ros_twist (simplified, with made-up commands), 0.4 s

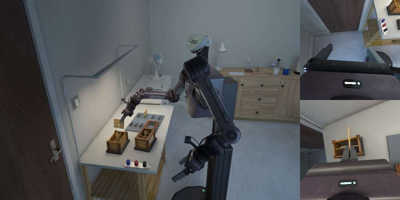R 599 -253 214, 58 -1 -81, -35 -91 -24, 3. L 270 511 377, 65 -21 -73, -38 -92 -8, 110. Base. Camera 394 1252 1055, -2 -91 -41, -100 4 -4

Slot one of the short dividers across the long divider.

right_twist: {linear: {x: 0.025, y: 0.028, z: -0.034}, angular: {x: 0.02, y: -0.01, z: 0.14}}
right_gripper: {position: 0.000}
left_twist: {linear: {x: -0.001, y: -0.001, z: 0.000}, angular: {x: 0.00, y: 0.00, z: 0.00}}
left_gripper: {position: 0.110}
cmd_vel: {linear: {x: 0.000, y: 0.000}, angular: {z: 0.000}}
